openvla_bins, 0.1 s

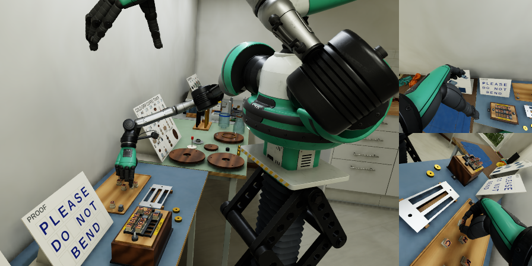R -267 194 1161, -6 95 30, 9 31 -95, 2, tips 15 35 124, 16 60 125, 6 44 69, -10 40 61, -21 40 54. L -135 -172 556, -17 78 60, 94 -5 34, 96, tips 15 12 123, 21 -106 124, 4 -106 125, -13 -107 122, -28 -104 102. Base. Camera 611, 6 -95 -31

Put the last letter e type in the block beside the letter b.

129 127 112 125 143 134 0 128 128 128 128 128 128 128 128 128 128 128 128 128 128 127 128 128 128 128 128 128 255 128 128 128 128 128 128 128 128 128 128 128 128 128 128 128 128 128 128
